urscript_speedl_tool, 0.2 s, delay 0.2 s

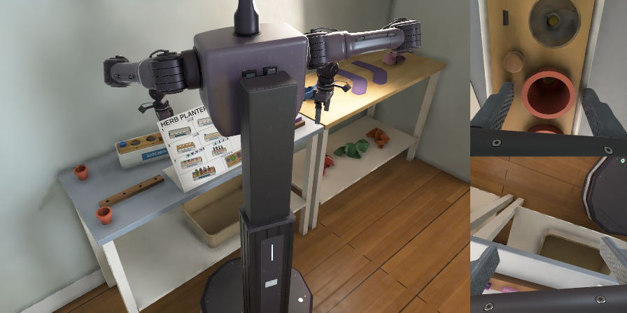R 337 788 1349, 0 100 0, -48 0 -88, 110. L -355 891 1419, 0 100 0, -39 0 92, 74. Base. Camera 985, -2 59 81, 100 4 0

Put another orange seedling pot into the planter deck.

speedl(in_tool([0.000, 0.000, 0.000, 0.00, 0.00, 0.00]), a=5) # right
rq_move(0) # right
speedl(in_tool([0.098, -0.091, -0.075, 0.00, 0.00, 0.00]), a=5) # left
rq_move(84) # left
set_base([0.000, 0.000, 0.00])
